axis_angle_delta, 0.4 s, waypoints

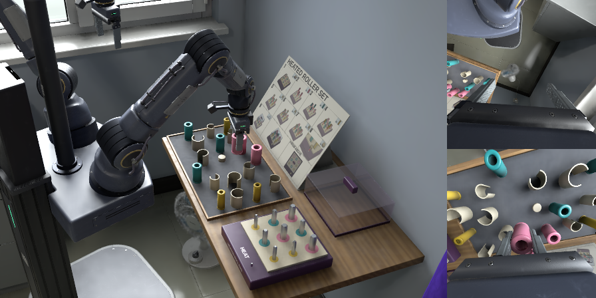R 480 -195 111, 0 0 -100, 43 90 0, 35. L 282 257 370, 0 0 -100, 0 100 0, 110. Base. Camera -458 -1268 1161, 51 62 -60, 78 -62 2

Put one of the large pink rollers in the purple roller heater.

right position: -1.2 -7.2 3.7; rotation: -0.01 0.02 1.00 1.6; gripper: 2.5
left position: 0.0 0.0 0.0
base: 0.0 0.0 0.0
